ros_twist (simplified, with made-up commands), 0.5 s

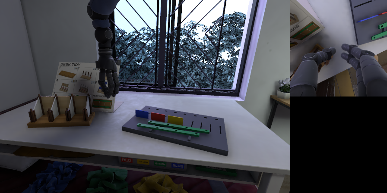R 750 -208 151, -3 -4 -100, -40 -92 4, 15, tips 0 -20 177, 15 18 178, -15 18 178. Base. Camera 147 -626 367, 89 34 -31, 36 -93 1

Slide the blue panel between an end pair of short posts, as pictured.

twist: {linear: {x: 0.031, y: -0.090, z: -0.027}, angular: {x: 0.00, y: -0.01, z: -0.70}}
gripper: {position: 0.016}
thumb: {thumb_x: 0.000, thumb_y: 0.000, thumb_z: 0.000}
index: {index_x: 0.000, index_y: 0.000, index_z: 0.000}
middle: {middle_x: 0.000, middle_y: 0.000, middle_z: 0.000}
cmd_vel: {linear: {x: 0.000, y: 0.000}, angular: {z: 0.000}}
